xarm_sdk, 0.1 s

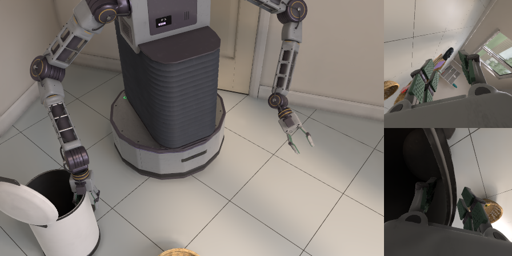R 389 -535 279, 13 -5 -99, 39 92 1, 58. L 597 362 351, 93 -5 -38, 27 79 55, 57. Camera 1364 -590 1533, -64 34 -69, 47 88 0
right.set_servo_cartesian([389.2, -535.1, 279.4, 179.7, 7.8, 156.7])
right.set_gripper_position(441)
left.set_servo_cartesian([597.5, 362.2, 351.0, 124.5, 48.5, 114.1])
left.set_gripper_position(432)

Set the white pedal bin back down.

right.set_servo_cartesian([386.7, -534.2, 301.6, 179.7, 7.9, 156.7])
left.set_servo_cartesian([597.4, 362.2, 351.1, 124.5, 48.5, 114.0])
